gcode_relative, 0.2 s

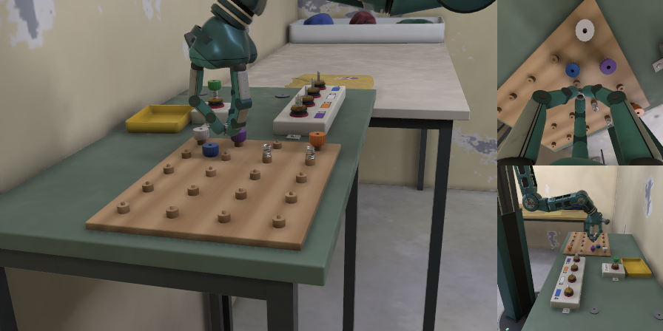R 424 136 65, 0 0 -100, -76 -65 0, 10, tips 0 -13 152, 11 7 153, -12 7 152. Base. Camera -68 785 292, 54 -77 -34, -83 -56 -4

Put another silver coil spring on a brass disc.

G91 G1 X2.3 Y-28.5 Z20.6 A-0.2 B-0.1 C-1.3 S0.0
